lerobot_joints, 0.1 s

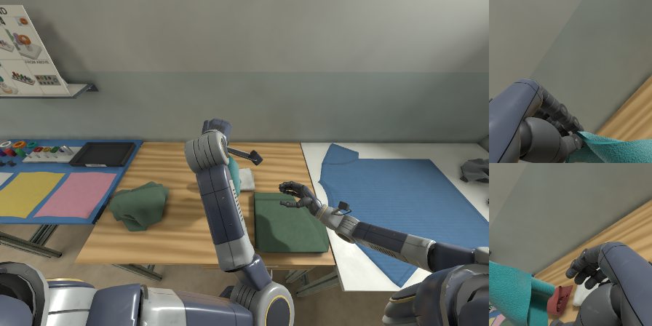R joints 72 63 -137 81 40 44 101, 456 -147 310, 9 99 -9, 100 -9 0, 55, tips 15 12 124, 21 82 125, 4 82 125, -12 82 121, -28 84 110. L joints -77 56 63 114 -47 -66 -31, 528 75 504, 41 19 -89, -91 17 -38, 0, tips 16 -38 125, 21 -50 126, 2 -47 125, -13 -47 122, -28 -49 109. Torso joints 689. Base. Head 0 49. Camera 111 -2 887, 66 0 -75, 0 -100 0
{"right_j1.pos": 71.7, "right_j2.pos": 63.0, "right_j3.pos": -137.5, "right_j4.pos": 80.5, "right_j5.pos": 40.3, "right_j6.pos": 43.7, "right_j7.pos": 100.5, "right_grip.pos": 57, "right_thumb_x.pos": 14.5, "right_thumb_y.pos": 11.9, "right_thumb_z.pos": 124.0, "right_index_x.pos": 20.7, "right_index_y.pos": 81.9, "right_index_z.pos": 124.9, "right_middle_x.pos": 4.2, "right_middle_y.pos": 81.5, "right_middle_z.pos": 124.9, "right_ring_x.pos": -12.3, "right_ring_y.pos": 82.1, "right_ring_z.pos": 121.5, "right_little_x.pos": -27.6, "right_little_y.pos": 84.0, "right_little_z.pos": 109.7, "left_j1.pos": -76.5, "left_j2.pos": 55.7, "left_j3.pos": 63.1, "left_j4.pos": 113.7, "left_j5.pos": -47.3, "left_j6.pos": -65.7, "left_j7.pos": -31.3, "left_grip.pos": 0, "left_thumb_x.pos": 15.8, "left_thumb_y.pos": -38.3, "left_thumb_z.pos": 124.8, "left_index_x.pos": 21.4, "left_index_y.pos": -50.1, "left_index_z.pos": 125.6, "left_middle_x.pos": 2.2, "left_middle_y.pos": -47.0, "left_middle_z.pos": 125.5, "left_ring_x.pos": -12.6, "left_ring_y.pos": -46.9, "left_ring_z.pos": 121.8, "left_little_x.pos": -27.9, "left_little_y.pos": -48.7, "left_little_z.pos": 109.3, "t1.pos": 688.7, "forward.pos": 0.0, "left.pos": 0.0, "turn_left.pos": 0.0, "pan.pos": 0.1, "tilt.pos": 48.8}

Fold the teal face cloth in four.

{"right_j1.pos": 71.7, "right_j2.pos": 63.0, "right_j3.pos": -137.5, "right_j4.pos": 80.5, "right_j5.pos": 40.3, "right_j6.pos": 43.7, "right_j7.pos": 100.5, "right_grip.pos": 57, "right_thumb_x.pos": 14.6, "right_thumb_y.pos": 11.7, "right_thumb_z.pos": 124.0, "right_index_x.pos": 20.7, "right_index_y.pos": 82.1, "right_index_z.pos": 124.9, "right_middle_x.pos": 4.2, "right_middle_y.pos": 81.6, "right_middle_z.pos": 124.9, "right_ring_x.pos": -12.3, "right_ring_y.pos": 82.3, "right_ring_z.pos": 121.5, "right_little_x.pos": -27.4, "right_little_y.pos": 83.3, "right_little_z.pos": 109.5, "left_j1.pos": -76.5, "left_j2.pos": 55.7, "left_j3.pos": 63.1, "left_j4.pos": 113.7, "left_j5.pos": -47.3, "left_j6.pos": -65.7, "left_j7.pos": -31.3, "left_grip.pos": 0, "left_thumb_x.pos": 20.3, "left_thumb_y.pos": -75.2, "left_thumb_z.pos": 105.0, "left_index_x.pos": 18.4, "left_index_y.pos": -27.8, "left_index_z.pos": 114.4, "left_middle_x.pos": 5.4, "left_middle_y.pos": -37.0, "left_middle_z.pos": 119.5, "left_ring_x.pos": -12.6, "left_ring_y.pos": -47.7, "left_ring_z.pos": 121.8, "left_little_x.pos": -27.9, "left_little_y.pos": -49.4, "left_little_z.pos": 109.3, "t1.pos": 688.8, "forward.pos": 0.0, "left.pos": 0.1, "turn_left.pos": 0.0, "pan.pos": 0.0, "tilt.pos": 48.8}
